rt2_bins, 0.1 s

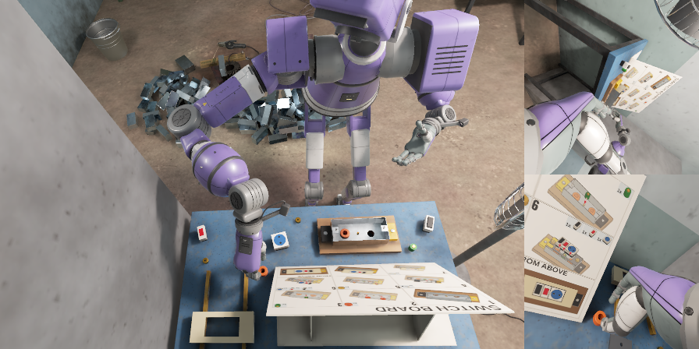R 552 -286 919, 2 8 -100, 97 -25 0, 17, tips 15 24 124, 15 69 126, 6 43 74, -10 40 66. L 214 158 952, 34 -63 70, -69 34 64, 96, tips 15 12 123, 21 -106 124, 4 -106 125, -13 -107 122. Base. Camera 758 -184 1732, -51 -10 -86, -1 99 -12

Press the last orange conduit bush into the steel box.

0 128 128 121 128 128 128 199 128 127 128 128 130 128 128 128 128 128 128 128 128 128 128 128 128 128 0 128 128 128 128 128 128 128 128 128 128 128 128 128 128 128
